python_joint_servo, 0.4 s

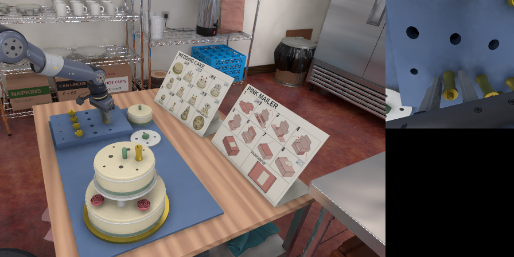R joints -26 58 57 1 54 -1, 636 283 828, 16 8 -98, -44 90 0, 31. Torso joints 450. Base. Camera 410 -829 1502, 44 72 -53, 88 -47 9
arm.servo_j([-0.445, 1.006, 0.998, 0.012, 0.942, -0.013])
arm.gripper.move(0.031)
torso.move(0.450)
base.move(0.000, 0.000, 0.000)

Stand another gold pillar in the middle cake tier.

arm.gripper.move(0.000)
